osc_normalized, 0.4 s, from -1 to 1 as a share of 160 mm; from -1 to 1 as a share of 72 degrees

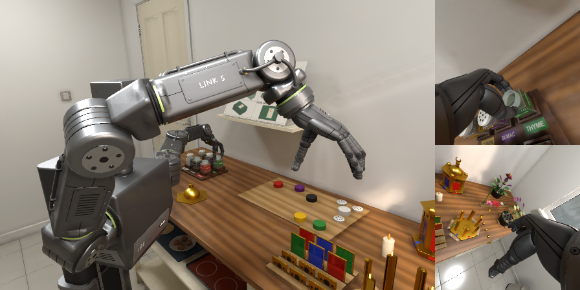R 568 -107 1299, 0 0 -100, 100 0 0, 81, tips 13 -10 103, 18 89 104, 3 90 105, -11 90 102, -24 88 86. L 40 876 952, 0 0 -100, -42 -91 0, 32, tips 12 -16 104, 20 -58 105, 5 -62 106, -9 -36 47, -18 -35 43. Base. Camera 539 -609 1491, -31 91 -29, 95 30 -5

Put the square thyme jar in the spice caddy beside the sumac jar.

[0.000, 0.000, 0.000, 0.000, 0.000, 0.000, -1.00, 0.000, 0.000, 0.000, 0.000, 0.000, 0.000, 0.000, 0.000, 0.000, 0.000, 0.000, 0.000, 0.000, 0.000, 0.000, 0.002, -0.003, -0.011, 0.000, 0.000, 0.000, 0.59, 0.010, -0.006, 0.000, 0.000, 0.000, 0.000, 0.000, 0.000, 0.000, 0.000, 0.000, 0.000, 0.000, 0.000, 0.000, 0.000, 0.000, 0.000]
